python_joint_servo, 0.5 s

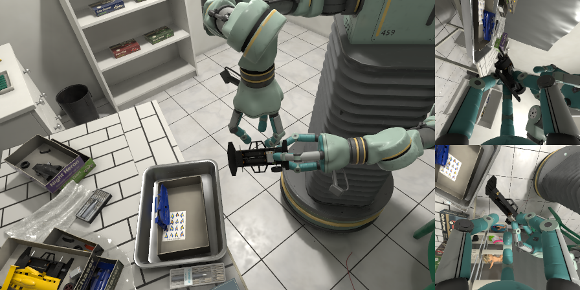R joints 103 54 -86 81 -131 133 49, 525 -387 1026, -2 5 -100, -35 93 5, 35, tips 0 -26 147, 22 13 146, -22 13 146. L joints 52 -14 -49 63 -106 50 -19, 518 -339 954, 4 -99 -15, 74 -7 67, 7, tips 0 18 146, 6 -5 144, -7 -5 143. Torso joints 310. Camera 948 -372 1468, -65 -17 -74, -16 98 -8
right.servo_j([1.790, 0.937, -1.496, 1.405, -2.285, 2.319, 0.853])
right.gripper.move(0.035)
right.move_thumb(0.000, -0.026, 0.147)
right.move_index(0.022, 0.013, 0.146)
right.move_middle(-0.022, 0.013, 0.146)
left.servo_j([0.909, -0.246, -0.857, 1.107, -1.856, 0.869, -0.323])
left.gripper.move(0.007)
left.move_thumb(0.000, 0.018, 0.146)
left.move_index(0.006, -0.005, 0.144)
left.move_middle(-0.007, -0.005, 0.143)
torso.move(0.310)

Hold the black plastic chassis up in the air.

right.servo_j([1.736, 0.943, -1.421, 1.431, -2.183, 2.249, 0.769])
right.gripper.move(0.036)
right.move_index(0.022, 0.013, 0.147)
right.move_middle(-0.023, 0.013, 0.146)
left.servo_j([0.882, -0.266, -0.802, 1.112, -1.925, 0.913, 0.418])
left.gripper.move(0.000)
left.move_thumb(0.000, -0.003, 0.134)
left.move_index(0.003, 0.011, 0.137)
left.move_middle(-0.005, 0.007, 0.139)
